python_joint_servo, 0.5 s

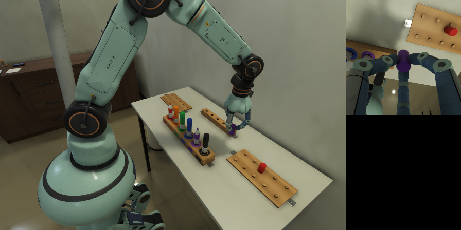R joints 20 21 100 4 50 83, 451 -169 179, 1 0 -100, -26 -97 0, 19, tips 0 -18 146, 16 9 146, -14 8 146. Torso joints 252. Base. Camera -7 -508 609, 39 72 -58, 87 -49 -2
arm.servo_j([0.352, 0.371, 1.743, 0.070, 0.874, 1.443])
arm.gripper.move(0.019)
arm.move_thumb(0.000, -0.018, 0.146)
arm.move_index(0.016, 0.009, 0.146)
arm.move_middle(-0.014, 0.008, 0.146)
torso.move(0.252)
base.move(0.000, 0.000, 0.000)

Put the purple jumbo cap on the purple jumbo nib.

arm.servo_j([0.216, 0.139, 2.066, 0.050, 0.786, 1.587])
arm.gripper.move(0.004)
arm.move_thumb(0.000, -0.006, 0.140)
arm.move_index(0.000, 0.000, 0.137)
arm.move_middle(0.001, -0.001, 0.137)
